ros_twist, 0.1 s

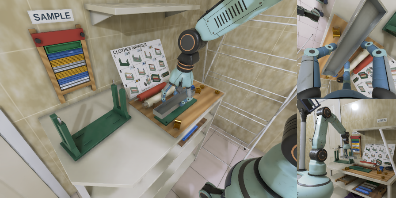R 376 22 161, 11 -1 -99, 99 4 11, 70, tips 0 -37 147, 40 26 152, -38 24 150. Base. Camera 102 450 524, 57 -56 -60, -68 -73 3

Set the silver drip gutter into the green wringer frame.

twist: {linear: {x: -0.028, y: 0.217, z: 0.094}, angular: {x: 0.01, y: -0.05, z: 0.18}}
gripper: {position: 0.055}
thumb: {thumb_x: 0.000, thumb_y: 0.000, thumb_z: 0.000}
index: {index_x: 0.000, index_y: 0.000, index_z: 0.000}
middle: {middle_x: 0.000, middle_y: 0.000, middle_z: 0.000}
cmd_vel: {linear: {x: 0.000, y: 0.000}, angular: {z: 0.00}}
